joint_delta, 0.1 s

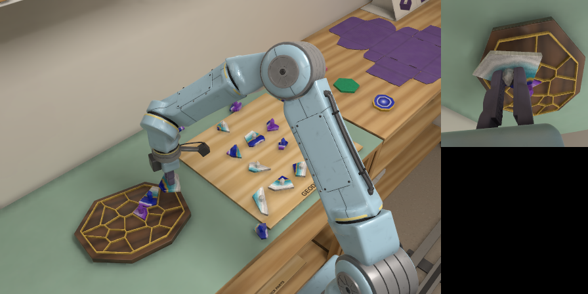R joints 18 42 38 99 -48 60 -53, 581 70 101, 0 0 -100, -95 31 0, 12. Torso joints 497. Base. Camera -28 478 884, 53 -51 -68, -70 -72 0

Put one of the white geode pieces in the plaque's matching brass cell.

R498512514502482500428495
